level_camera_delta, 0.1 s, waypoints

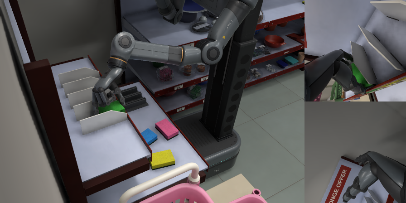R -184 344 1162, -33 -15 -93, -93 20 29, 96, tips 17 -13 122, 29 106 124, 6 107 125, -18 107 121. L -138 638 708, 25 88 -41, 78 7 62, 55, tips 17 2 124, 28 -96 126, 6 -44 69, -13 -41 61. Camera 898, 0 65 76, 100 0 0

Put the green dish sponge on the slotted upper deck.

R500500500 L502503498500500500497t500498501i500502500m500500500r500500500
